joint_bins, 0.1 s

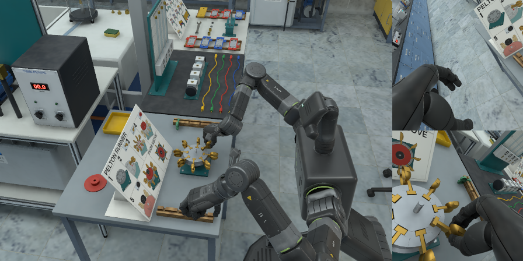R joints 121 44 -110 125 68 -102 125, 458 -229 92, 7 -5 -100, 67 -74 9, 5, tips 15 35 124, 23 55 126, 6 55 126, -10 43 56, -22 42 51. L joints 152 63 -102 102 99 -92 38, 439 323 340, 0 0 -100, -100 0 0, 62, tips 15 -8 124, 24 -85 126, 7 -85 125, -10 -40 66, -21 -39 59. Torso joints 216. Base. Camera 375 935 1210, 9 -74 -66, -99 -11 -2

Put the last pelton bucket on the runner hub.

127 128 128 128 128 128 129 0 128 128 128 128 128 128 128 128 128 128 128 128 128 128 128 128 128 128 128 128 128 128 165 128 128 128 128 128 128 128 128 128 128 128 128 128 128 128 128 128 128 128
